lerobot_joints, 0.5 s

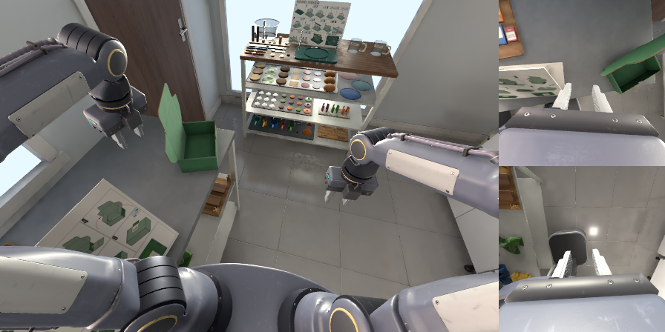R joints -5 10 5 117 -24 60 25, 365 -201 182, 0 0 -100, -1 -100 0, 40. L joints -50 -6 -44 96 -40 87 76, 372 362 346, 11 26 -96, 93 -37 0, 40. Torso joints 578. Base. Head 8 52. Camera 46 11 704, 61 9 -79, 14 -99 0
{"right_j1.pos": -5.2, "right_j2.pos": 9.8, "right_j3.pos": 5.4, "right_j4.pos": 116.8, "right_j5.pos": -24.2, "right_j6.pos": 59.6, "right_j7.pos": 24.7, "right_grip.pos": 37, "left_j1.pos": -50.4, "left_j2.pos": -6.0, "left_j3.pos": -43.6, "left_j4.pos": 95.7, "left_j5.pos": -39.8, "left_j6.pos": 86.8, "left_j7.pos": 75.7, "left_grip.pos": 37, "t1.pos": 577.6, "forward.pos": 0.0, "left.pos": 0.0, "turn_left.pos": 0.0, "pan.pos": 8.1, "tilt.pos": 51.9}

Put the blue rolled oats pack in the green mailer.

{"right_j1.pos": -5.2, "right_j2.pos": 9.7, "right_j3.pos": 5.4, "right_j4.pos": 116.8, "right_j5.pos": -24.2, "right_j6.pos": 59.6, "right_j7.pos": 24.8, "right_grip.pos": 37, "left_j1.pos": -31.3, "left_j2.pos": 10.2, "left_j3.pos": -57.0, "left_j4.pos": 83.4, "left_j5.pos": -24.6, "left_j6.pos": 75.7, "left_j7.pos": 67.5, "left_grip.pos": 78, "t1.pos": 577.6, "forward.pos": -0.1, "left.pos": 0.1, "turn_left.pos": 0.0, "pan.pos": 8.0, "tilt.pos": 51.8}
